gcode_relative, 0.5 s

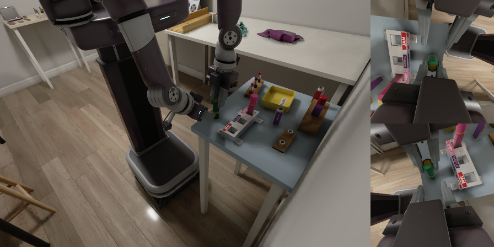R 392 32 54, -3 70 -71, 100 3 -1, 45. L 391 93 69, 1 -17 -99, -100 -4 0, 24. Base. Camera 761 -324 490, -59 43 -68, 63 77 -7

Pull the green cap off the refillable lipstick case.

T1 G91 G1 X-0.7 Y44.4 Z-28.9 A0.0 B0.0 C0.4 S35.3
T2 G91 G1 X0.0 Y0.0 Z0.0 A0.0 B0.0 C0.0 S0.3
